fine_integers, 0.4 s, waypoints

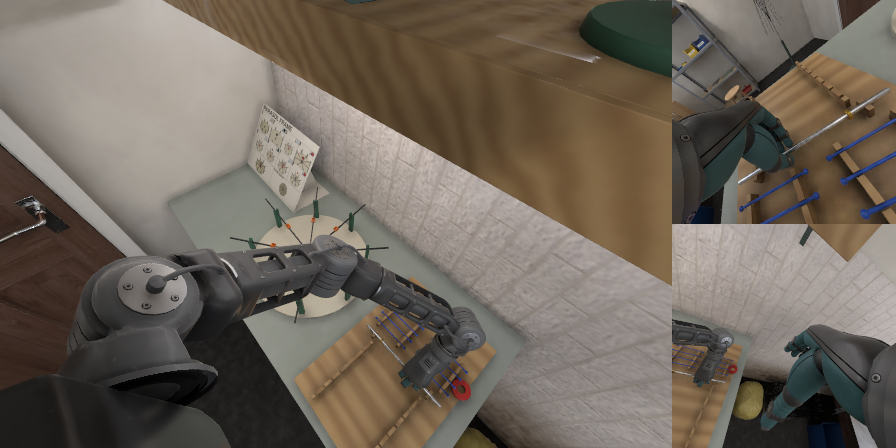R 361 -49 1300, 0 0 -100, 100 0 0, 96, tips 15 -12 123, 21 106 124, 4 106 125, -13 107 122. L 435 127 815, 0 0 -100, 96 27 0, 9, tips 15 -35 125, 24 -60 125, 6 -59 126, -10 -40 66. Base. Camera 190 70 1640, 25 58 -78, 92 -40 0
36122,-4931,130048,-22205,-22216,2,9600,1495,-1205,12306,2111,10565,12424,395,10633,12532,-1254,10669,12162,43501,12663,81494,18945,25049,28,930,1535,-3496,12458,2365,-5967,12521,633,-5885,12558,-992,-4019,6595,0,0,0

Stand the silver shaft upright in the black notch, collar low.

36119,-4931,130048,-22205,-22215,2,9600,1492,-1200,12307,2112,10562,12425,393,10631,12533,-1256,10666,12164,43496,12647,81453,18883,25093,22,0,1538,-3630,12385,2366,-5282,12525,642,-5682,12506,-992,-4027,6575,0,-3,0
